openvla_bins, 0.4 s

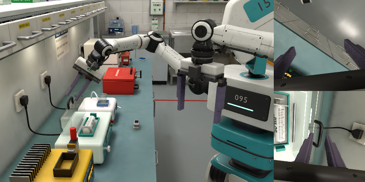R -283 19 1262, -56 78 30, -83 -53 -16, 30. L 195 68 907, 0 94 33, 68 24 -69, 128. Camera 698, 0 -94 -33

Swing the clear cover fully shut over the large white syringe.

119 141 132 127 128 129 0 128 128 128 128 128 128 255
